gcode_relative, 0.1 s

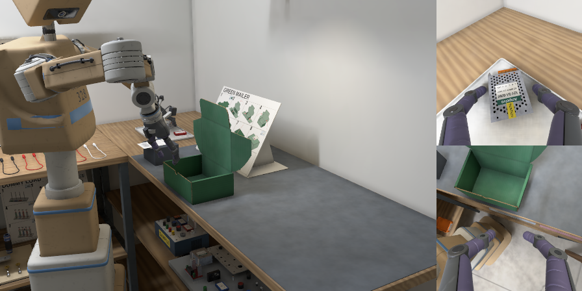R 348 -171 182, 25 29 -92, 60 -80 -9, 48, tips 0 -33 146, 0 32 146. L 383 814 26, 35 62 -71, 87 -49 0, 82, tips 0 49 146, 0 -49 147. Base. Camera 301 -1567 659, 14 94 -30, 99 -15 -2

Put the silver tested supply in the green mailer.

T1 G91 G1 X0.0 Y0.0 Z0.0 A0.0 B0.0 C0.0 S48.9
T2 G91 G1 X0.0 Y0.0 Z0.0 A0.0 B0.0 C0.0 S81.9
